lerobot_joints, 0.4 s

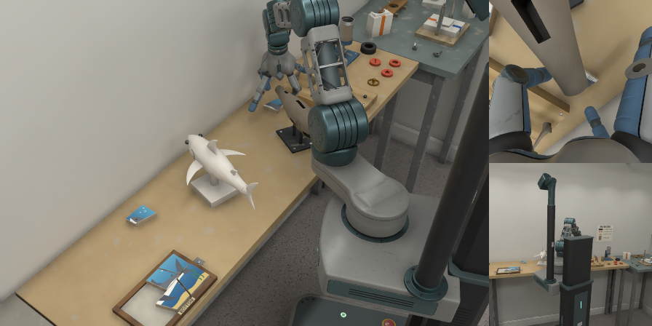R joints 43 13 33 93 8 52 -33, 397 -491 56, -5 -7 -100, 87 -49 -1, 83, tips 0 -51 158, 124 0 138, 0 50 157, -124 0 138. Torso joints 586. Base. Camera 126 918 1058, 20 -71 -67, -97 -26 -1
{"j1.pos": 42.7, "j2.pos": 13.4, "j3.pos": 33.2, "j4.pos": 93.1, "j5.pos": 7.8, "j6.pos": 51.5, "j7.pos": -32.9, "grip.pos": 52, "thumb_x.pos": 0.0, "thumb_y.pos": -51.2, "thumb_z.pos": 157.8, "index_x.pos": 124.0, "index_y.pos": 0.0, "index_z.pos": 138.2, "middle_x.pos": 0.0, "middle_y.pos": 50.4, "middle_z.pos": 157.4, "ring_x.pos": -123.8, "ring_y.pos": 0.0, "ring_z.pos": 138.4, "t1.pos": 586.1, "forward.pos": 0.0, "left.pos": 0.0, "turn_left.pos": 0.0}

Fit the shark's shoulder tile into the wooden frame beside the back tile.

{"j1.pos": 42.5, "j2.pos": 13.4, "j3.pos": 35.0, "j4.pos": 92.7, "j5.pos": 7.5, "j6.pos": 49.9, "j7.pos": -31.4, "grip.pos": 52, "thumb_x.pos": 0.0, "thumb_y.pos": -51.1, "thumb_z.pos": 157.9, "index_x.pos": 123.1, "index_y.pos": 0.0, "index_z.pos": 138.7, "middle_x.pos": 0.0, "middle_y.pos": 51.2, "middle_z.pos": 157.4, "ring_x.pos": -123.6, "ring_y.pos": 0.0, "ring_z.pos": 138.1, "t1.pos": 586.1, "forward.pos": 0.0, "left.pos": 0.0, "turn_left.pos": 0.0}
